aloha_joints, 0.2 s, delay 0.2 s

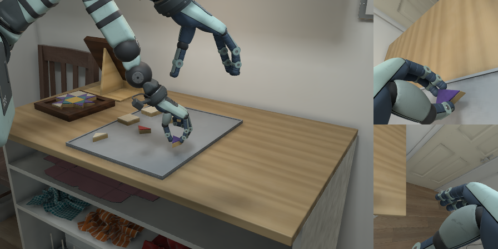R joints 157 46 55 109 72 -16 -31, 480 -252 337, 0 0 -100, 100 0 0, 81, tips 13 -10 103, 18 89 104, 3 90 105, -11 90 102. L joints 134 -9 11 111 0 15 -2, 524 80 60, 0 -1 -100, -96 27 0, 18, tips 13 -24 104, 20 -53 105, 5 -55 105, -8 -35 51. Torso joints 686. Base. Camera 267 -853 499, 27 88 -38, 96 -29 0
[2.335, -0.158, 0.186, 1.938, -0.005, 0.267, -0.043, 0.22, 0.013, -0.024, 0.104, 0.020, -0.053, 0.105, 0.005, -0.055, 0.105, -0.008, -0.035, 0.051, 2.749, 0.805, 0.961, 1.895, 1.257, -0.274, -0.548, 1.00, 0.013, -0.010, 0.103, 0.018, 0.089, 0.104, 0.003, 0.090, 0.105, -0.011, 0.090, 0.102, 0.686, 0.000, 0.000, 0.000]

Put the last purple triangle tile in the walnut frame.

[2.411, -0.179, 0.188, 2.109, 0.318, 0.333, 0.505, 0.03, 0.014, -0.029, 0.103, 0.020, -0.051, 0.104, 0.005, -0.052, 0.104, -0.008, -0.034, 0.051, 2.748, 0.804, 0.961, 1.895, 1.257, -0.274, -0.548, 1.00, 0.013, -0.010, 0.103, 0.018, 0.089, 0.104, 0.003, 0.090, 0.105, -0.011, 0.090, 0.102, 0.686, 0.000, 0.000, 0.000]
